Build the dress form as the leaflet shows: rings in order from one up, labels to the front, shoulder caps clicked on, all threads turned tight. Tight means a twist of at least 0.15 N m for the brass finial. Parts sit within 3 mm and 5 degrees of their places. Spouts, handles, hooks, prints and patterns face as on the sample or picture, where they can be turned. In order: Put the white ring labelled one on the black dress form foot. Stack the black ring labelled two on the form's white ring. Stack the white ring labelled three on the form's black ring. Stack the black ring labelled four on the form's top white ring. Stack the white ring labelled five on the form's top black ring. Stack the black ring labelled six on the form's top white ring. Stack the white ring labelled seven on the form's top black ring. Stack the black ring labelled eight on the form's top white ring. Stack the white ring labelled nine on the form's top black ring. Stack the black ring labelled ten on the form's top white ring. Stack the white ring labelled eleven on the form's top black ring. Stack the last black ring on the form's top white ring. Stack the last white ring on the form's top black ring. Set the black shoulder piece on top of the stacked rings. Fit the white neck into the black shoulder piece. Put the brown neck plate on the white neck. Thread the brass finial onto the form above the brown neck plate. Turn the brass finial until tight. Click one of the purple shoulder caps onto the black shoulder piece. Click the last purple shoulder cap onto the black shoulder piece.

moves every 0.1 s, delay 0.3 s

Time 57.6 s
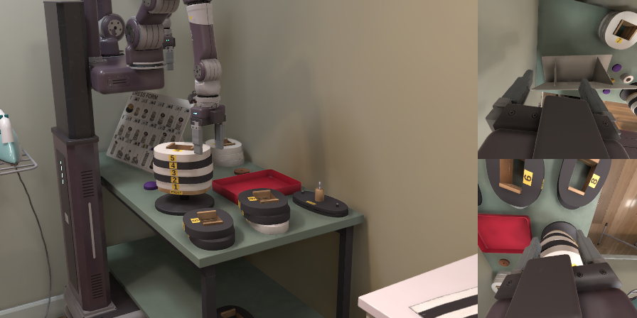C516 R480607644499600500426499433072e466484661 L423570835500600501550501414094e391457808

R530534486499517499500
R523527489499513499500
R516518492499509498500
R509511496499506499500
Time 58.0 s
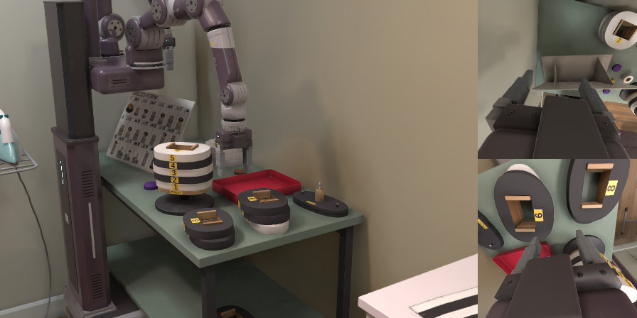C516 R497623636499600500408499461072e476503658 L423570835500600500550501414094e391457808

hold
R500501500500500499500
hold
hold
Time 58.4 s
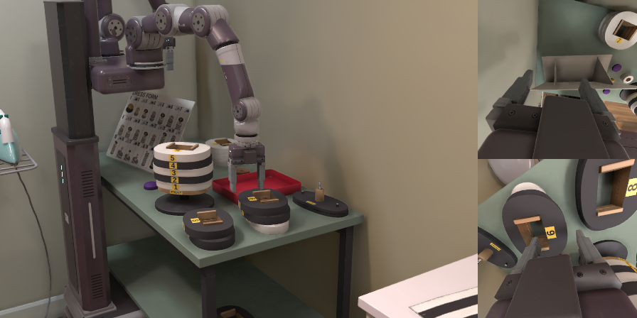C516 R505632633499600500403499475072e480515658 L423570835500600500550501414094e391457808

hold
R500504501
R500511501
R500518501
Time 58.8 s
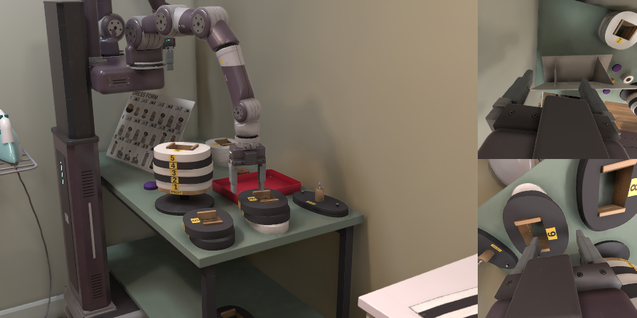C516 R505632633500600500403500475072e480515658 L423570835500600501550501414094e392457808

R499521501
R499518501
R499513500
R499506500
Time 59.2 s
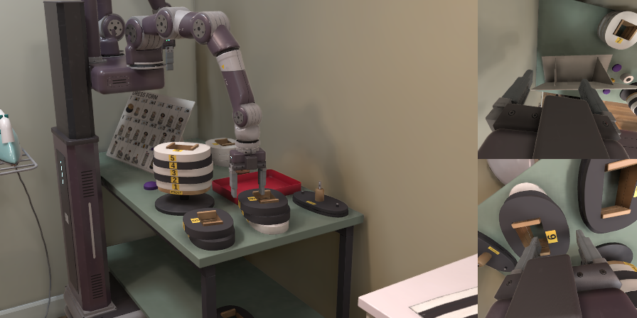C516 R506637633500600500403500475072e480520658 L423570835500600500550501414094e392457808

R499502501499500500460
R500500501500500500460
R500499501500500500460
R499499500
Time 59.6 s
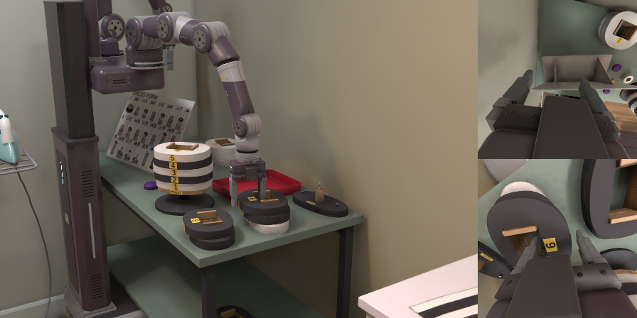C516 R505643633500600500403500475072e480526658 L423570835500600501550501414094e392457808

hold
R499499500500500500460
R499497500500500500490
R499491501500500500490
